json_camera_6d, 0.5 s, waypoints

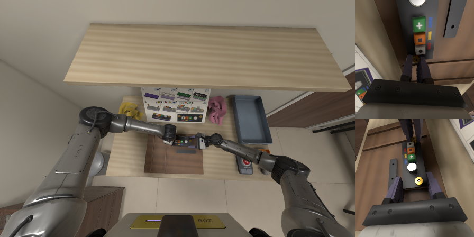R 88 160 796, -87 15 48, 4 -93 36, 52. L -45 137 789, 0 36 93, -32 88 -35, 14. Base. Head 0 69. Camera 833, 0 -36 -93
{"right": {"position": [0.088, 0.160, 0.796], "rotation": [-0.500, -0.331, -0.800, 0.035, -0.931, 0.363], "gripper": 0.052}, "left": {"position": [-0.045, 0.137, 0.789], "rotation": [0.947, 0.299, -0.116, -0.320, 0.882, -0.345], "gripper": 0.014}, "base": [0.000, 0.000, 0.000], "head": [-0.001, 1.200]}

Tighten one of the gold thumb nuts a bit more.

{"right": {"position": [0.089, 0.160, 0.796], "rotation": [-0.501, -0.331, -0.800, 0.035, -0.931, 0.363], "gripper": 0.042}, "left": {"position": [-0.044, 0.137, 0.789], "rotation": [0.895, 0.415, -0.162, -0.446, 0.834, -0.325], "gripper": 0.000}, "base": [0.000, 0.000, 0.000], "head": [-0.003, 1.200]}
